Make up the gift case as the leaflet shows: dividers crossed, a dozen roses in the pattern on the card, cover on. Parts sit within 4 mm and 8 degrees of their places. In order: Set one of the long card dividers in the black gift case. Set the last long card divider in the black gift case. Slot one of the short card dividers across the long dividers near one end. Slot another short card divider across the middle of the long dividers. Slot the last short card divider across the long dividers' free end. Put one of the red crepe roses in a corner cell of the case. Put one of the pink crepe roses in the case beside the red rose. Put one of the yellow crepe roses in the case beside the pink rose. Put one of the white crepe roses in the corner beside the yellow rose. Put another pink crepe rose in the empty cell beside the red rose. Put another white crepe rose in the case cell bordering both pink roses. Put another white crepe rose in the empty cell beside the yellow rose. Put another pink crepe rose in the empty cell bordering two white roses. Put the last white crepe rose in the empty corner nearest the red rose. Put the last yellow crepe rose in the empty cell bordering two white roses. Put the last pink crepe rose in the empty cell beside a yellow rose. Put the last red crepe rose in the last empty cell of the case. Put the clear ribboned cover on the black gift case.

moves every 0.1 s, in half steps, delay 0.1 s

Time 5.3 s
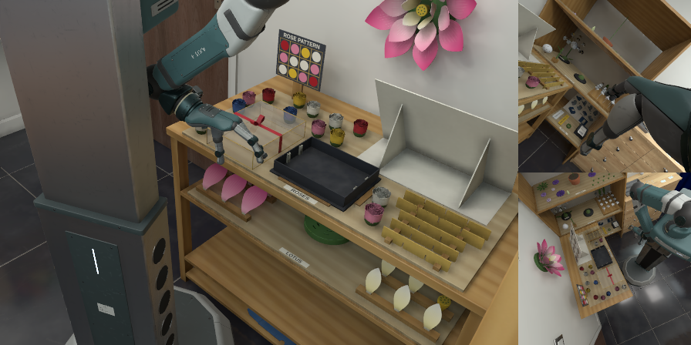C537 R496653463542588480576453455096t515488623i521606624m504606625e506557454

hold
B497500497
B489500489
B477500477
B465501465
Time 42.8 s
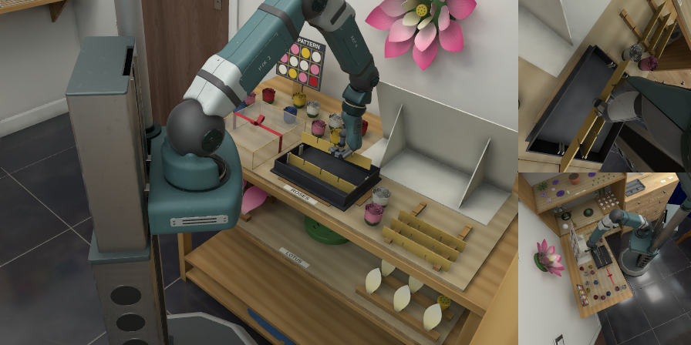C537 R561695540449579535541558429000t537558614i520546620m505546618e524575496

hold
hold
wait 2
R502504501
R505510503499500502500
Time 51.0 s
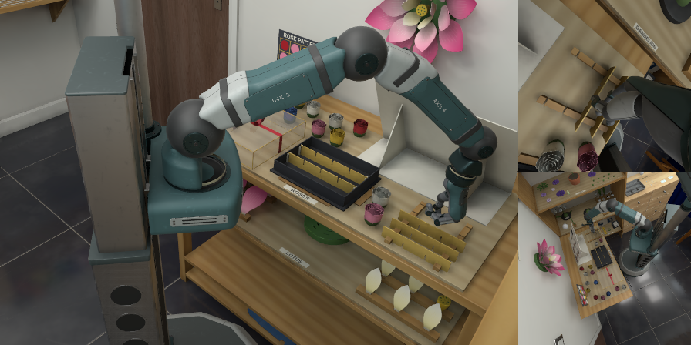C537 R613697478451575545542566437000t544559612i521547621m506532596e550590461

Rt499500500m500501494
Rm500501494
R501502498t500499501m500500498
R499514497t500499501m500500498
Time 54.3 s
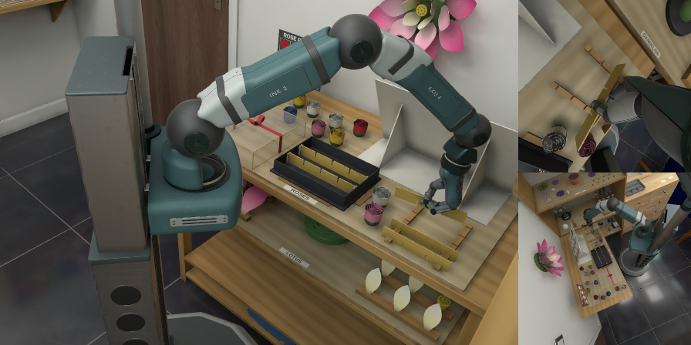C537 R608692483445574538552566446000t536554617i521547621m506533587e547585464

R460500544504460500500
R461500542504460500500
R461498542504460500500
R461500542504460500500
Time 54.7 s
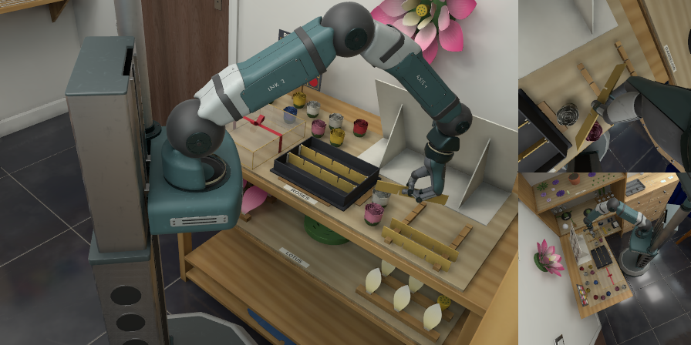C537 R599692491436573522565568465000t536553617i521547621m506533587e543581469

R461500542504460500500
R460500541504460500500
R461498542504460500500
R460500541503460502500
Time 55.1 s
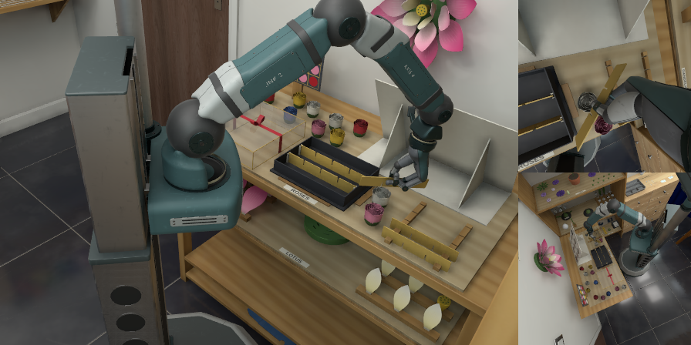C537 R591692500432573505572568487000t536553617i521547621m506533587e540579474

R462500540503460502500
R462500540503462499500
R461498539503460499500
R459498538502460501500
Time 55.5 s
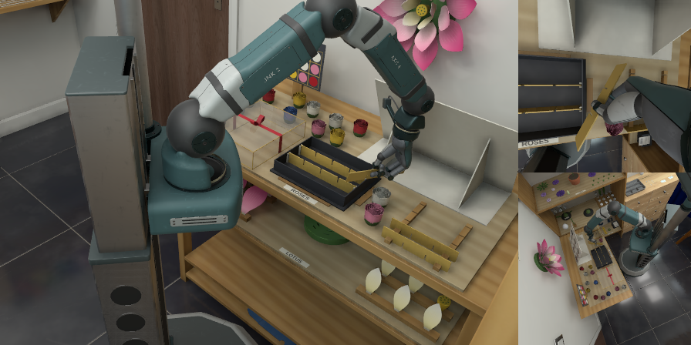C537 R583692508433573486572569510000t536553617i521547621m506533587e536577480

R462500538502460501500
R463500539502460501500
R463500539503462499500
R466502534503466499500
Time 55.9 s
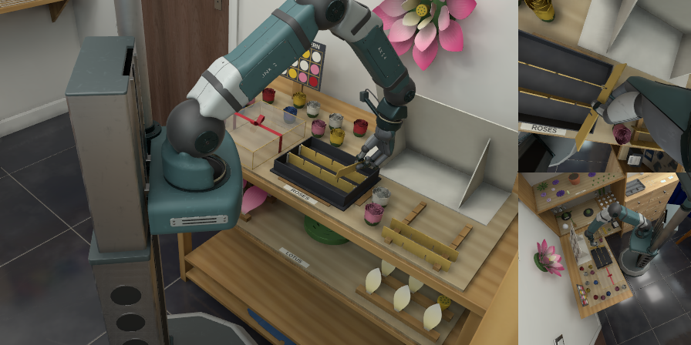C537 R576692515438573471566569529000t536553617i521547621m506533587e532575486

R470508527502470501500
R485518514502482501500
R495524504
R501516498
